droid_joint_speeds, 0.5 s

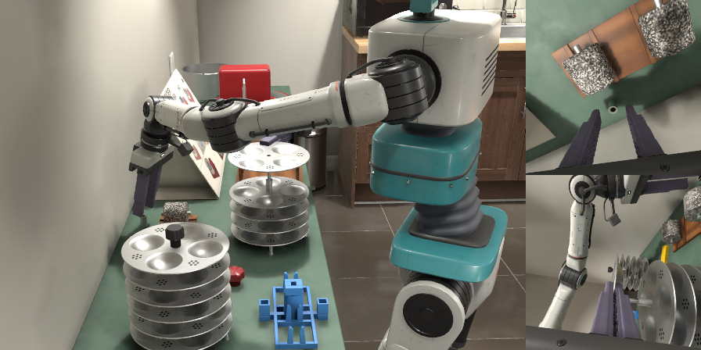R joints 51 49 -80 104 -11 35 -23, 407 22 1005, 3 100 -2, 1 -2 -100, 2. L joints 74 15 -80 49 -115 72 -138, 670 166 854, 26 3 -97, -13 99 0, 42. Torso joints 398. Base. Camera -219 1264 1495, 42 -82 -38, -89 -45 -2

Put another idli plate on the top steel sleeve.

[0.17, 0.01, -0.20, 0.03, -0.17, -0.13, 0.19, 1.00, -0.07, -0.08, -0.03, -0.17, -0.02, -0.12, -0.06, 0.99, 0.000, 0.000, 0.000, 0.000]
